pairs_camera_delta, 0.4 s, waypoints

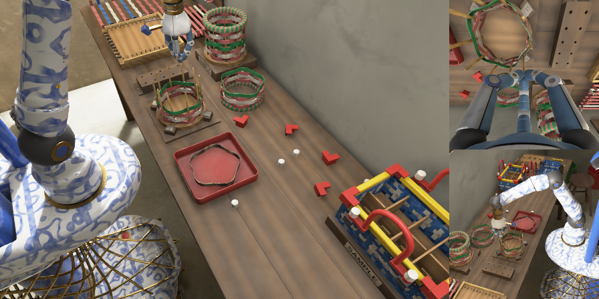R -140 -295 985, 1 63 77, 2 -77 63, 1, tips 0 -9 147, 7 4 147, -7 4 147. Base. Camera 757, -1 -63 -77

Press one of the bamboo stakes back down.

position x=+0 y=+1 z=+2 grip=-1 thumb thumb_x=+0 thumb_y=+7 thumb_z=-2 index index_x=-8 index_y=-4 index_z=-3 middle middle_x=+8 middle_y=-4 middle_z=-3 | base forward=+0 left=+0 turn_left=+0.0
